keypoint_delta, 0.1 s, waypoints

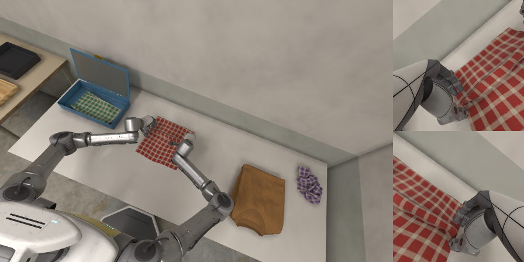R 85 1129 511, -3 100 4, 36 -3 93, 34, tips 15 26 134, 25 76 135, 6 76 135, -11 76 131. L -151 1129 603, 5 100 1, -52 4 -86, 33, tips 15 -26 134, 25 -76 135, 6 -76 135, -11 -76 131. Base. Camera 1982, 12 87 47, 99 -14 0

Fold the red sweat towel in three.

R476487447502500505499500496t500501500i500500500m500500500r500500500 L473487450498500494502500501t500501500i500501500m500500500r500500500 B500500499
